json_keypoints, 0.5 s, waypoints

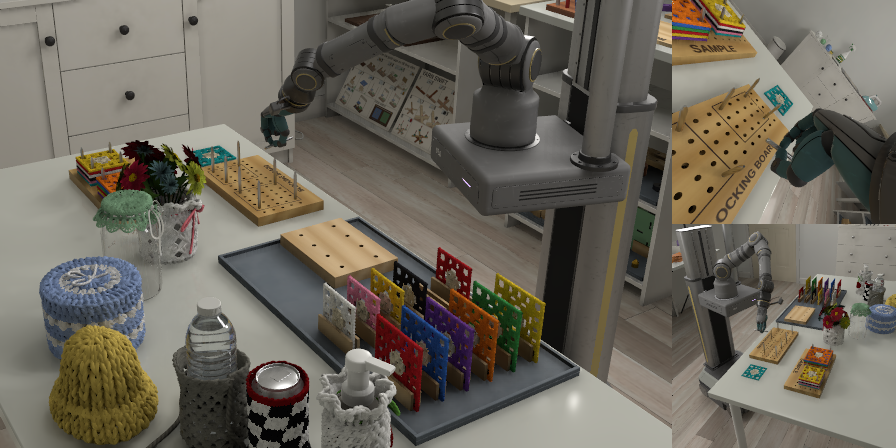R 501 -130 84, 0 0 -100, 38 -92 0, 0, tips 15 33 90, 15 47 93, 5 37 57. Base. Camera 846 1655 828, -23 -86 -45, -97 25 1
{"arm": {"points": [500.6, -130.8, 204.0, 496.8, -121.3, 84.1, 504.5, -139.7, 84.0], "thumb": [14.5, 33.1, 90.1], "index": [15.3, 47.1, 92.7], "middle": [5.3, 36.7, 56.6]}, "base": [0.0, 0.0, 0.000]}

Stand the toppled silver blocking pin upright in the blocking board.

{"arm": {"points": [498.6, -130.0, 150.0, 495.6, -120.5, 30.0, 501.8, -139.5, 30.0], "thumb": [15.5, 36.0, 88.3], "index": [16.0, 44.2, 91.5], "middle": [5.2, 36.8, 56.2]}, "base": [0.3, 0.3, 0.000]}
